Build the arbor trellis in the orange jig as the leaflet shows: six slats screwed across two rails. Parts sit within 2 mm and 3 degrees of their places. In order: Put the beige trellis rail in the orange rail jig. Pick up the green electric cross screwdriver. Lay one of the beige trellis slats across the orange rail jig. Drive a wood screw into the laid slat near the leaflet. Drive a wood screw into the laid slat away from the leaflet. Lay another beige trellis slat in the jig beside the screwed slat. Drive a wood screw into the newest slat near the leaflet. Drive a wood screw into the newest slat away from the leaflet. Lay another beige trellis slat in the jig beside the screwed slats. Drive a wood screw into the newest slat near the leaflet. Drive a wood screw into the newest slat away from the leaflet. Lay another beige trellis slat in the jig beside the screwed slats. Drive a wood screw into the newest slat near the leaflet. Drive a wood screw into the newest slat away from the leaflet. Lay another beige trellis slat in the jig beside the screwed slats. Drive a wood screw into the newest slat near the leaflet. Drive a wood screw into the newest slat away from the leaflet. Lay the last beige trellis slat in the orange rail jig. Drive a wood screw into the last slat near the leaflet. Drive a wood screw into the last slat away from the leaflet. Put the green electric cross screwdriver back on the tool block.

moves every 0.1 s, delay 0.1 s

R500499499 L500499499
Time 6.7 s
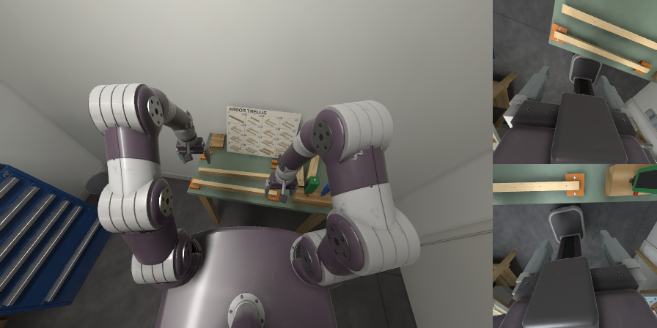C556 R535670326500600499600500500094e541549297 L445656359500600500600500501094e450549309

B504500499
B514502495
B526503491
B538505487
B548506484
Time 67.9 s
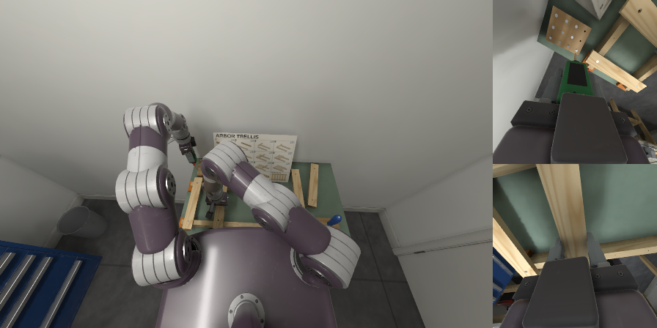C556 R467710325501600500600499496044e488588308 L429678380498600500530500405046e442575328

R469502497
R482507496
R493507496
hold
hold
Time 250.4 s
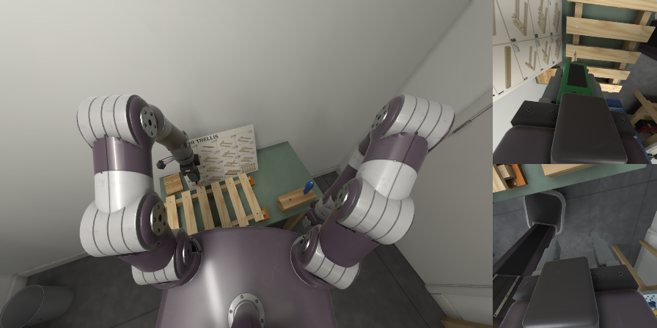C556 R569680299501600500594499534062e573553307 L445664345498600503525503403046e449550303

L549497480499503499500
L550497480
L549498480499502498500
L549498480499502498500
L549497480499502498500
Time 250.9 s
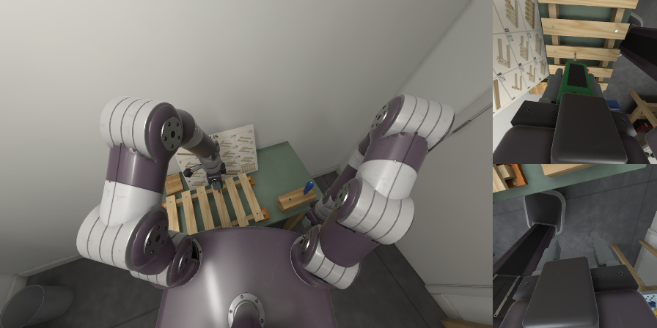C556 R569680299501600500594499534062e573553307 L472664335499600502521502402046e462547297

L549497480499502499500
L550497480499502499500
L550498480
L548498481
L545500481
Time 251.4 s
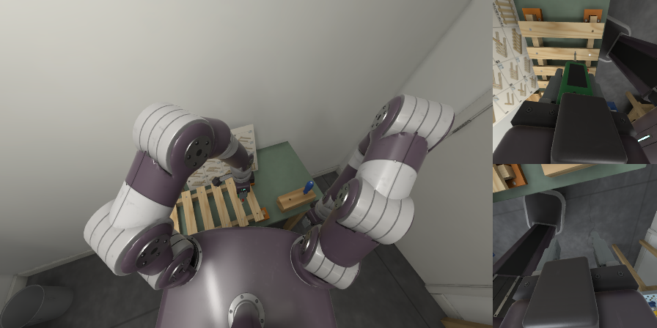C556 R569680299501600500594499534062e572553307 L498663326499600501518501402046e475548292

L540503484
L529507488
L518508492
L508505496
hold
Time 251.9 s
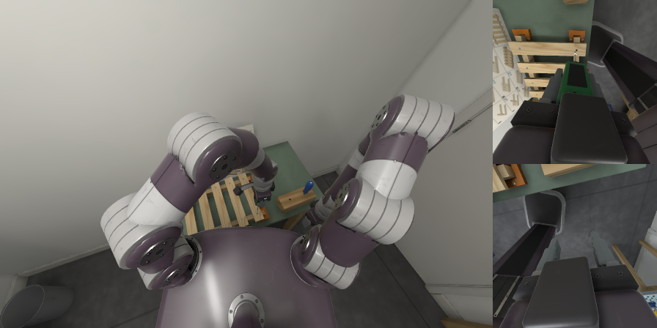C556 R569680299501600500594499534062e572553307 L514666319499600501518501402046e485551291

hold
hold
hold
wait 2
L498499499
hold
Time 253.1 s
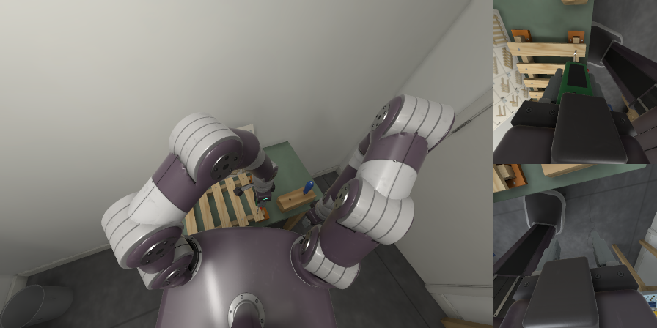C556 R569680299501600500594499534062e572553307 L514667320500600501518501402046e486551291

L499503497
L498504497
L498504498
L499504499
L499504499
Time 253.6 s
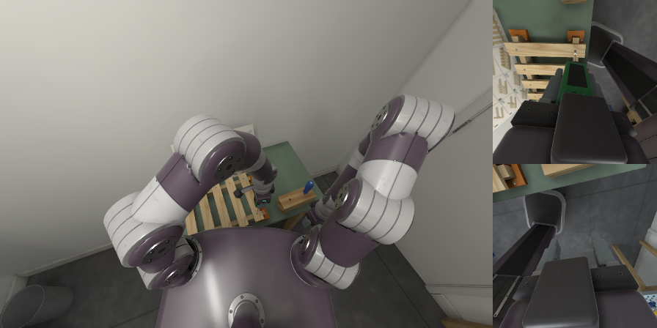C556 R569680299501600500594499534062e572553307 L514669319500600501518501402046e487553292

L499504499
L499504499
L499503499
hold
hold
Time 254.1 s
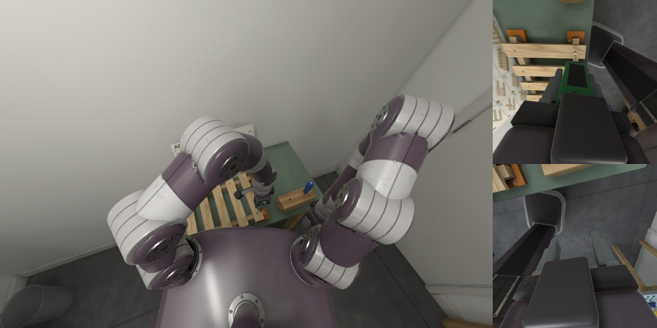C556 R569680299501600500594499534062e572553307 L514672319500600501518501402046e488555293

hold
L499500499
L499502499
L499503499
L499503499
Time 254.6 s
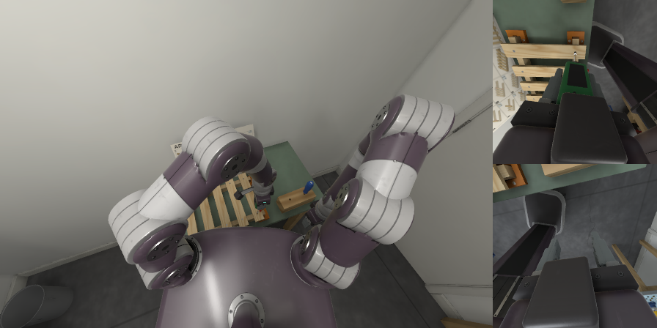C556 R569680299501600500594499534062e572553307 L514673319500600501518501402046e489555293

L498504498
L498504498
hold
L499503499
hold
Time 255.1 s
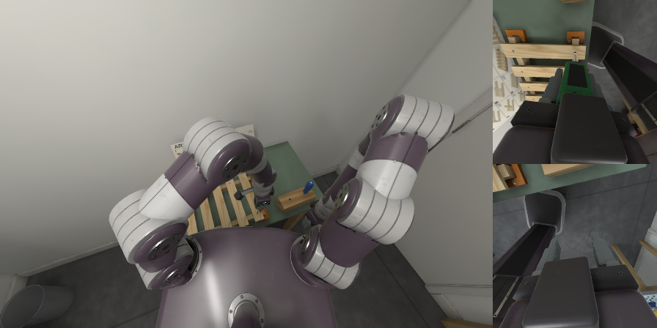C556 R569680299501600500594499534062e573554307 L514674319500600501518501402046e489556294

hold
hold
hold
L498505500
L498508500
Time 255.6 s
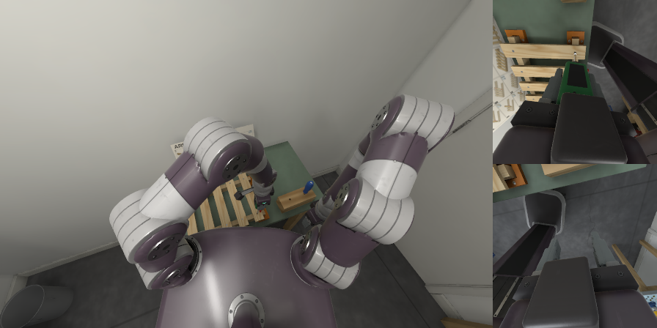C556 R569680299501600500594499534062e573553307 L514674319500600501518501402046e489556294

L498510499
L498511499
hold
L498512500
hold
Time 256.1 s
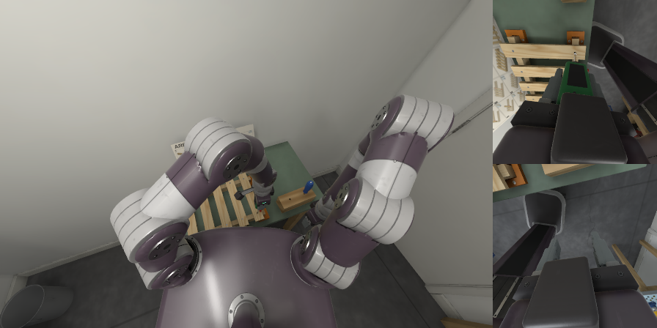C556 R569680299501600500594499534062e573554308 L515674320500600501519501402046e490556295

L498512500500501499500
hold
hold
hold
L499512500
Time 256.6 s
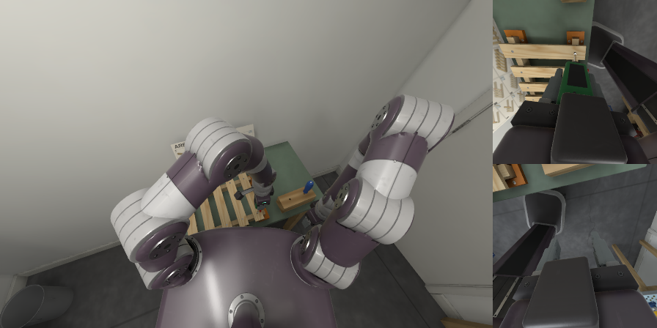C556 R569680299501600500594499534062e573554308 L514674320500600501518501402046e490556295

hold
hold
hold
L499512500500502499500
hold
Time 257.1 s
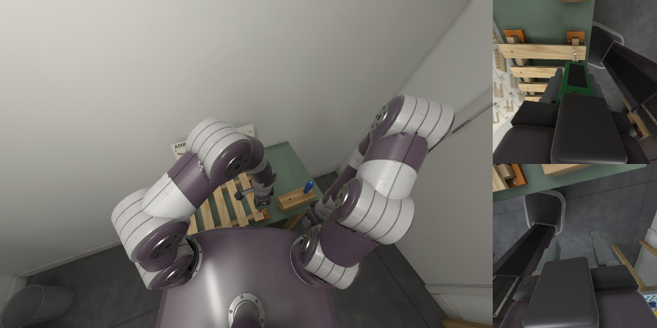C556 R569680299501600500594499534062e573554308 L515675320500600501518501402046e490557295

L499512499
hold
hold
L499512500
hold
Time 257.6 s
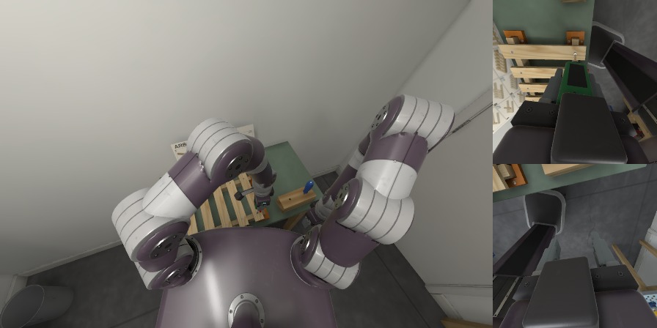C556 R569680299501600500594499534062e573553308 L515675319500600501518501402046e490557295

L499512500
L499512499501502499500
hold
L499512500
hold
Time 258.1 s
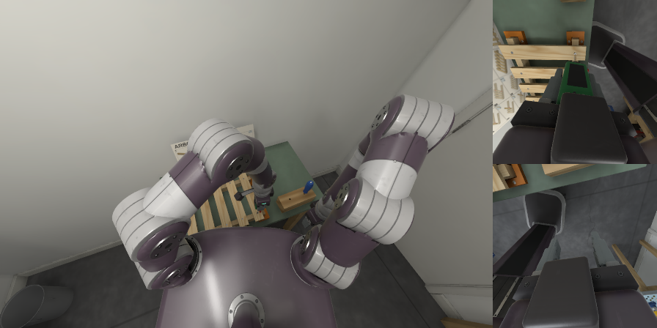C556 R569680299501600500594499534062e573553308 L515676320500600501517501401046e490557296

L499512500
L499512500
hold
L499512500
hold
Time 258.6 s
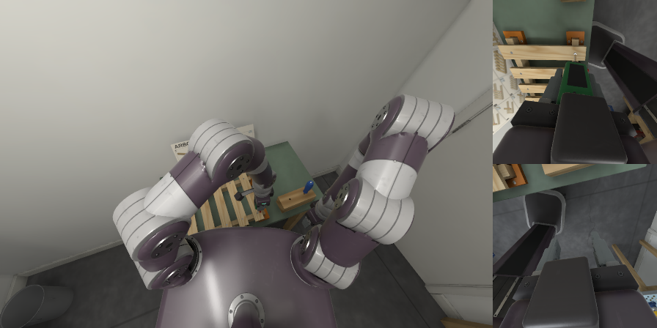C556 R569680299501600500594499534062e573553308 L515676319500600501517501402046e491558296

L499512500
hold
L499512500
L499512500
L499512500
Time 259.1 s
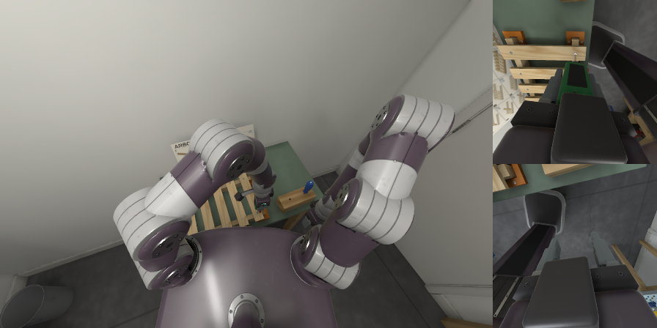C556 R569680299501600500594499534062e573553308 L515677319500600501517501402046e491558296

hold
L499512500
L499512500
L499512500
hold
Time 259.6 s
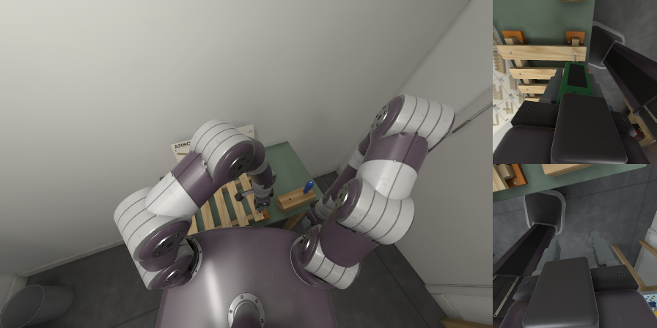C556 R569680299501600500594499534062e573553308 L515677319500600501518501402046e491558296

L499512500
L499512500
L499512500
L499512500
L499512500
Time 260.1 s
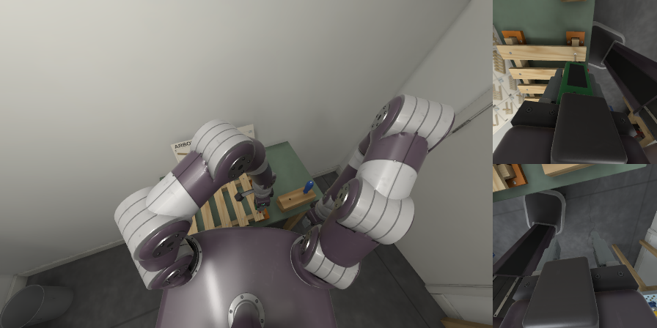C556 R569680299501600500594499534062e573553308 L515678319500600501518501402046e491558296

L499512500500503499500
L499512500
L499513500
hold
hold
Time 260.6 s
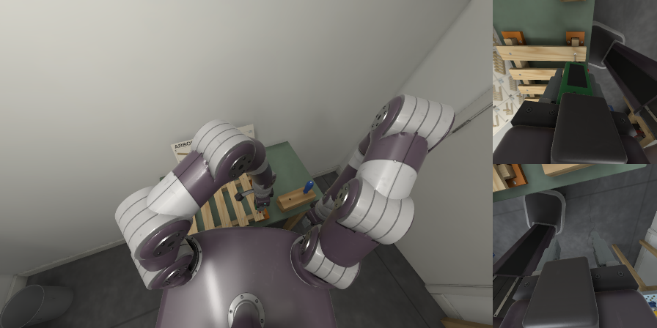C556 R569680299501600500594499534062e573553308 L515678320500600501517501401046e491559297

L500499501500500500500
hold
hold
hold
hold
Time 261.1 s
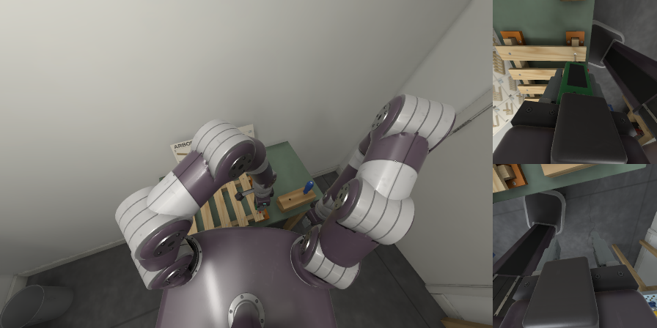C556 R569680299501600500594499534062e572553306 L514678319499600499517500401046e491559296

L501490500
L505480503501499499500
L518481508500497499500
L532487512499496500500
L541494515500495500500
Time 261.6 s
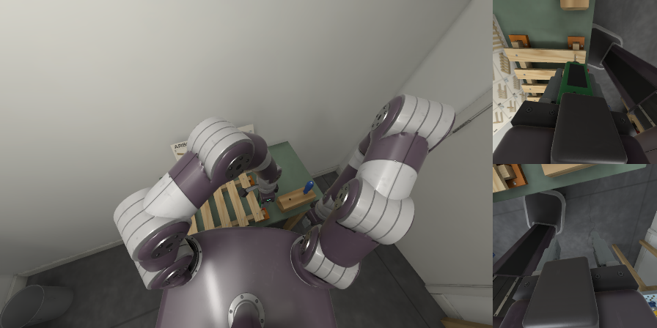C556 R569680299501600500594499534062e573553307 L520672322499600500520500402046e491556294

L546497518500494499500
L547495518500494498500
L546492518501494498500
L544493517501495499500
L540498515501495499500
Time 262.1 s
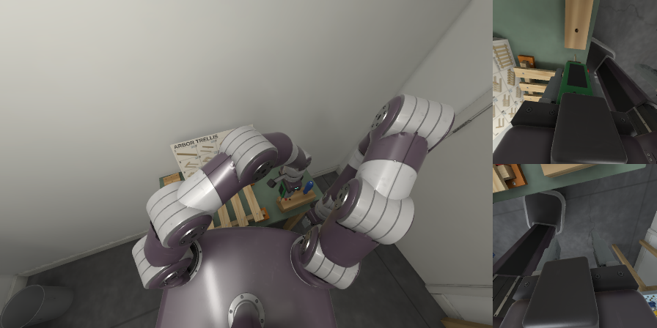C556 R568680299501600500594499534062e572553307 L544669332499600500530500405046e501565298

L530504511500496498500
L519507507500497498500
L508504503
hold
L499498499
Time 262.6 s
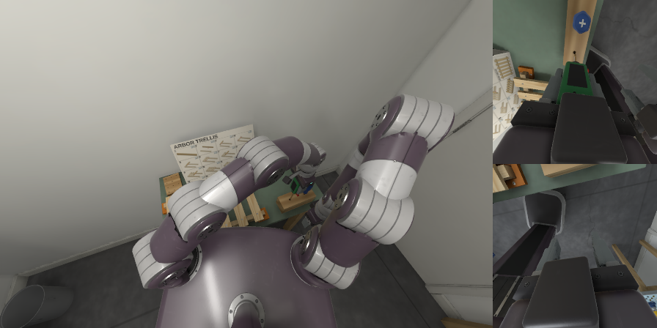C556 R568680299501600500594499534062e572553307 L556672336500600500535500406046e509575301

hold
hold
L499501500
L499503500501500500500
L499504499
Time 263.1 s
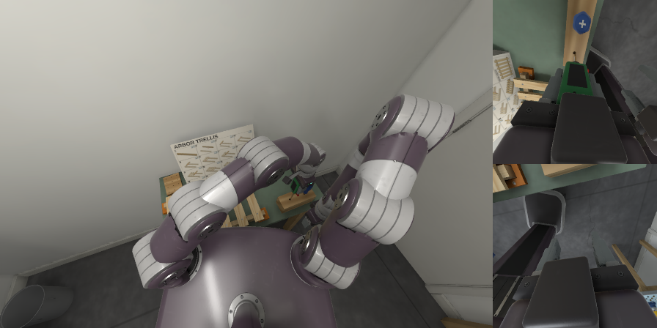C556 R568680299501600500594499534062e572553307 L556672337501600500535500406046e509575301

L499504499501500501500
L499504499
L499504499
L499504499
L499504499
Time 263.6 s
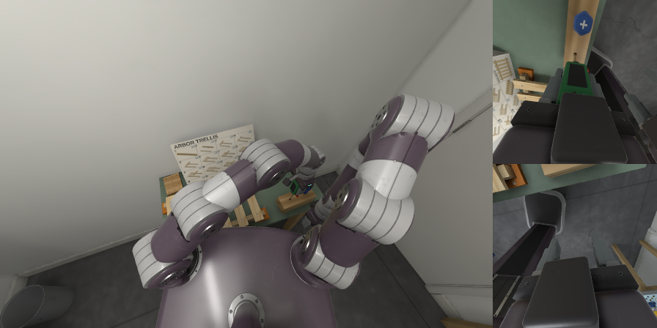C556 R568680299501600500594499534062e572553307 L556675337500600501535501406046e510577302

L499504499
L499504499
L499503499
L499503499
L499504499
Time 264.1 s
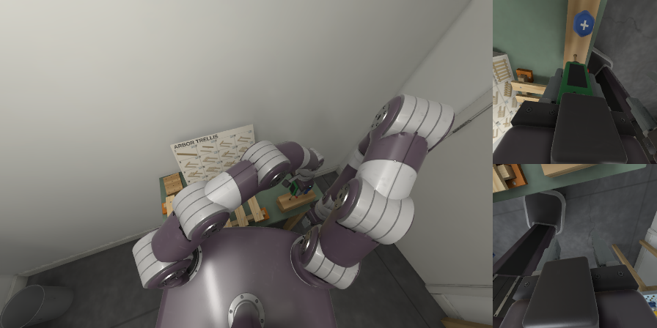C556 R568680299501600500594499534062e572553307 L556678337500600501535501406046e511579302

L499504499
L499504499
L498504499
L498504498
L499504498
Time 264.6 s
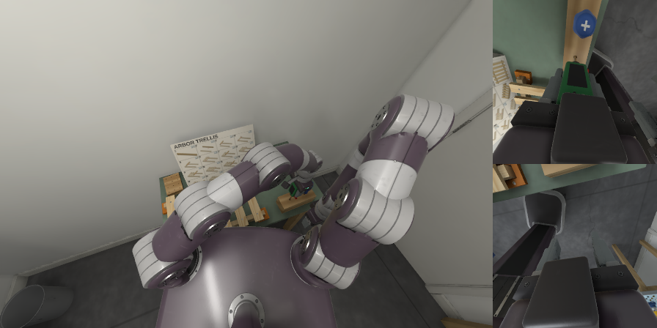C556 R568680299501600500594499534062e572553307 L556682337500600501535501406046e511581303

L499504499
L499504499
L499504499
L499504499
L499503499
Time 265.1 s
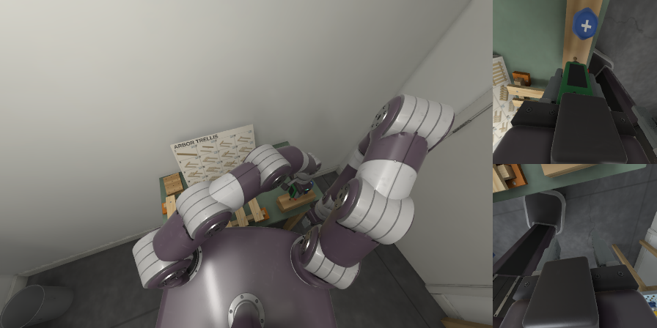C556 R568680299501600500594499534062e572553307 L556685337500600501535501406046e512584303

L499503499
L499504499
L499504499
L499504499
L499504499
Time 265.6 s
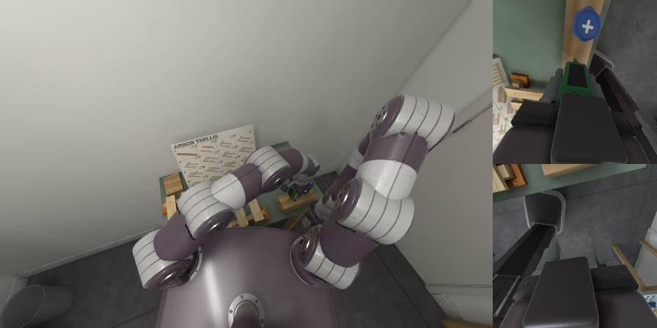C556 R568680299501600500594499534062e572553307 L556688337500600501535501406046e513586303

L499504498
L499503498
L498502499
hold
L499499499
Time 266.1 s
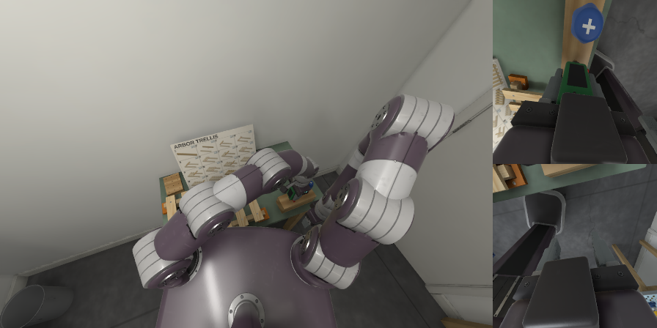C556 R568680299501600500594499534062e572553307 L556691337500600501535501406046e513588304

hold
hold
L499499499500500500529
hold
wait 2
L499495499
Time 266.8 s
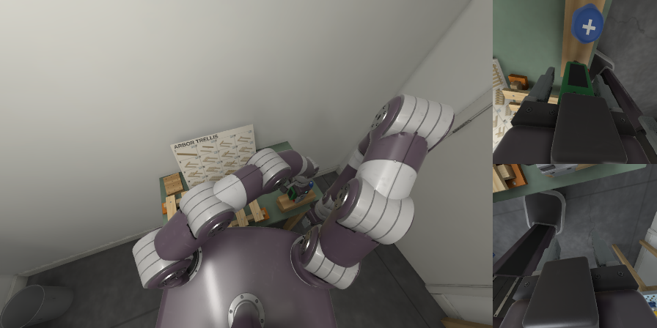C556 R568680299501600500594499534062e572553307 L556691337500600501535501406075e513588304

L499485499
L499474499
L498464499
L499459499
L499459499500500500500
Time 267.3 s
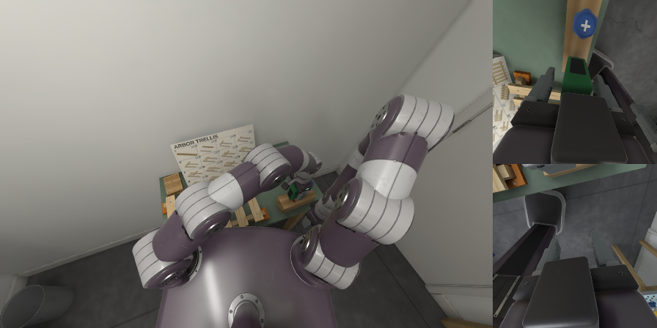C556 R568680299501600500594499534062e572553307 L556681337500600501535501406075e511581302

L499464499
L499472499
L499482499
hold
hold
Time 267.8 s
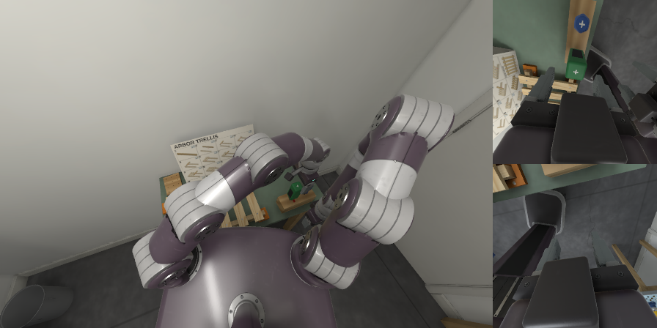C556 R568680299501600500594499534062e572553307 L556665337500600501535501406075e508571300

hold
hold
hold
hold
hold
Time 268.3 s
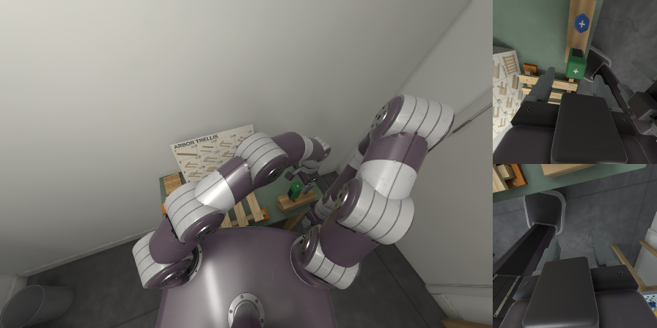C556 R568680299501600500594499534062e572553307 L556664337500600501535501406075e508571300

hold
hold
hold
hold
hold
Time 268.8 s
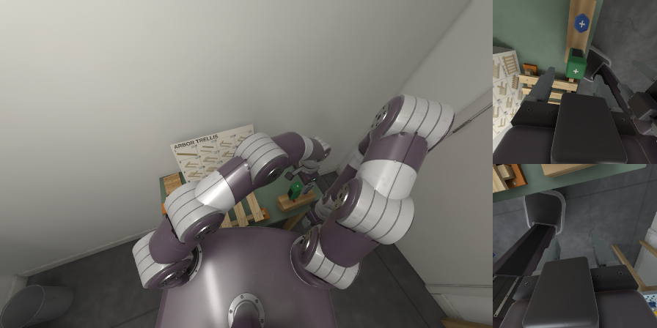C556 R568680299501600500594499534062e572553307 L556664337500600501535501406075e508571300

done
